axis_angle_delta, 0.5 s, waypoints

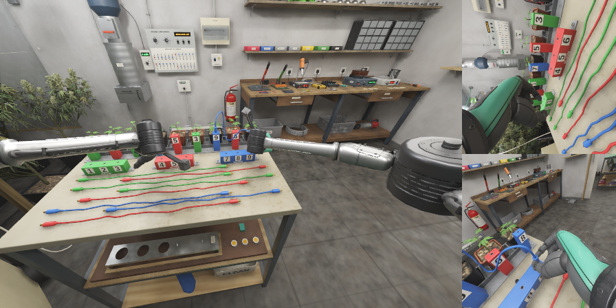R 722 -96 94, 65 34 -68, 47 -88 0, 2, tips 15 35 124, 16 59 125, 7 45 63, -10 43 56, -22 42 51. L 550 301 131, 1 71 -70, -100 1 0, 12, tips 15 -28 124, 16 -66 125, 6 -44 74, -10 -40 66, -21 -39 59. Base. Head 0 28. Camera 149 0 449, 81 0 -58, 0 -100 0

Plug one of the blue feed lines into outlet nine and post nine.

right position: 0.2 1.2 -0.8; rotation: -0.89 0.13 0.44 0.8; gripper: 0.0; thumb: 0.2 1.1 -0.3; index: 0.2 -1.0 -0.3; middle: 0.0 0.0 0.0; ring: 0.0 0.0 0.0; little: 0.0 0.0 0.0
left position: 0.1 0.0 -0.1; gripper: 1.2; thumb: 0.0 0.0 0.0; index: 0.1 0.0 0.0; middle: 0.0 0.1 0.0; ring: 0.0 0.0 0.0; little: 0.0 0.0 0.0
base: 0.0 0.0 0.0
